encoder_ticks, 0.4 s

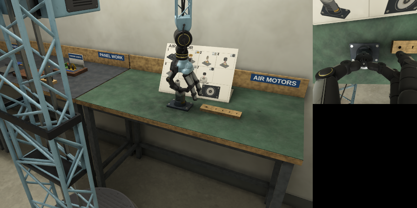R joints 32 71 1 108 26 2 34, 532 -270 95, 2 2 -100, -1 -100 -2, 15, tips 0 -22 158, 30 95 176, 0 16 160, -30 95 177. Torso joints 918. Camera -506 -778 625, 75 47 -47, 53 -85 -2
2409,2853,2061,3272,2339,2066,2431,15,0,-22,158,30,95,176,0,16,160,-30,95,177,918

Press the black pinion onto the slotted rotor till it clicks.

2409,2859,2061,3267,2339,2066,2431,0,0,-3,147,30,96,176,0,-15,137,-30,95,177,918
